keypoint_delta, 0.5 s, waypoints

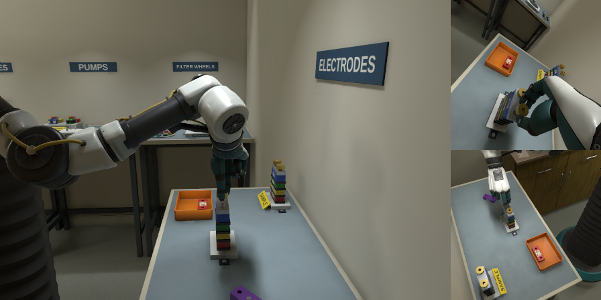R -7 274 666, 0 100 0, 10 0 100, 18, tips 16 28 124, 23 63 125, 6 61 125, -10 43 56, -22 42 51. Base. Camera 432, 0 26 97, 100 0 0

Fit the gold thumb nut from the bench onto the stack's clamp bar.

R501510500501500514498500485t500511497i499495499m500494497r501499500l501499501 B500500500
